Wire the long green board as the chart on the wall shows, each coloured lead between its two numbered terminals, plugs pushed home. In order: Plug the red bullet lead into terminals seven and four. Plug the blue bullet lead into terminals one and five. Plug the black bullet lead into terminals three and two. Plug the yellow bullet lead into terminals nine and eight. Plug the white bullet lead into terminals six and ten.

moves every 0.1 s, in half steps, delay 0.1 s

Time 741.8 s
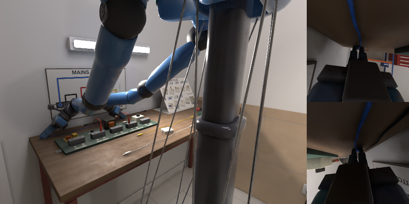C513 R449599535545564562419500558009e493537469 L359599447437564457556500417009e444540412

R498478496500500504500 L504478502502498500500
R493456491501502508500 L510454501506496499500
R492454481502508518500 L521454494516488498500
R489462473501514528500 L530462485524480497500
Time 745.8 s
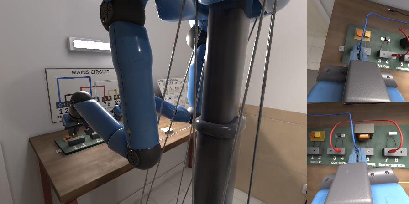C513 R449584462448576538559500581009e555566444 L410583425455576547572500570009e497564352

hold
hold
R498504500498500502500 L500504498
R498508500494500505500 L500510498
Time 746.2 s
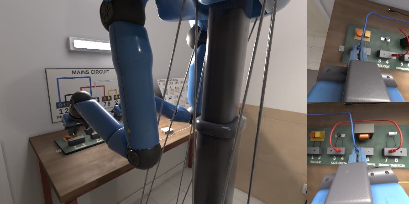C513 R449584462447576538559500581009e555566444 L410584425455576547572500569009e497564352

R498508500 L500510500
R500510500 L500510500
R500516500 L500516500
R500522500 L500522500
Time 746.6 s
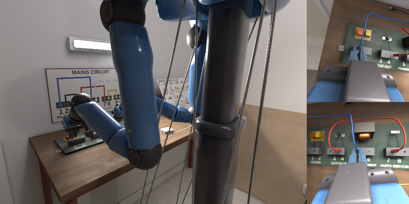C513 R449586463446576536559503581009e556566444 L410586425455576547572500569009e498564351

R500528500 L502528500
R500532500 L502532498
R500530500 L500532500
L498520500
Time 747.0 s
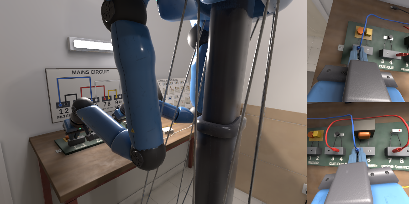C513 R449588463444574538559503581009e558566444 L410588425453573549572500570009e499564350

R500510500 L500510500
R500500500 L500498500
R500496500 L500496500
hold
